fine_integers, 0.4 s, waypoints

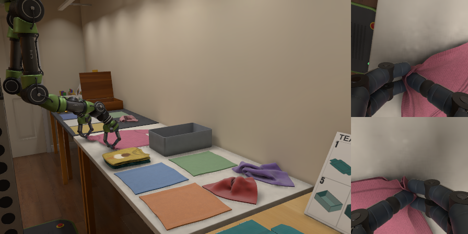R 449 -158 27, 0 -1 -100, -98 19 0, 0, tips 0 -4 141, 12 6 144, -12 6 144. L 376 155 26, 1 0 -100, 99 16 1, 0, tips 0 5 140, 12 -7 144, -12 -7 144. Base. Camera -57 -1751 538, 50 84 -21, 86 -51 -3
44877,-15827,2674,19951,-24242,103,0,0,-373,14057,1151,635,14378,-1152,630,14418,37564,15458,2588,20380,23857,59,0,0,455,13999,1151,-712,14381,-1151,-660,14384,0,0,0

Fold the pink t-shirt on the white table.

40154,-15756,2828,19941,-24223,77,0,0,1715,12750,1151,-1254,13381,-1151,-1238,13395,32876,15533,2796,20387,23869,29,0,0,-1507,12803,1152,1189,13481,-1152,1088,13450,-5,10,4
